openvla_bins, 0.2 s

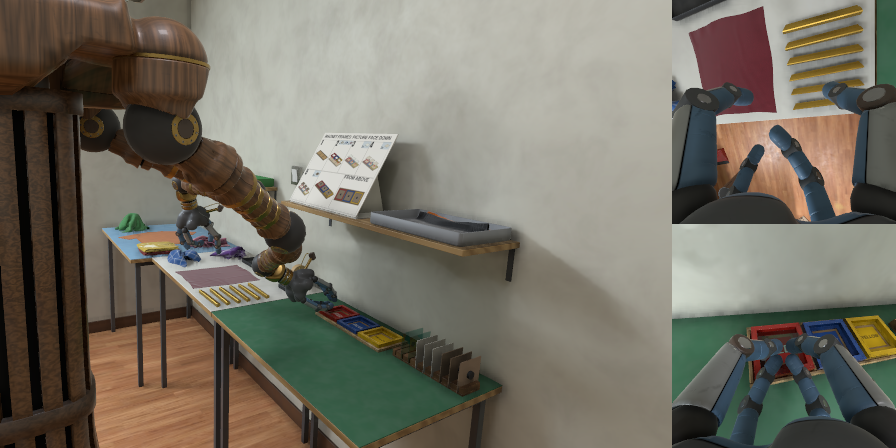R -22 278 1642, 79 50 36, -6 65 -76, 14, tips 0 -16 178, 17 0 178, 0 17 178, -17 0 177. L -538 92 1803, 7 87 48, 94 11 -33, 123, tips 0 83 179, 70 0 179, 0 -60 179, 13 0 156. Base. Camera 627, 5 -98 -17

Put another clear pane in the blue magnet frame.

126 131 127 128 128 128 18 128 128 128 128 128 128 128 128 128 128 128 128 128 128 128 128 128 128 161 128 128 128 128 128 128 128 128 128 128 128 128 128 128 128
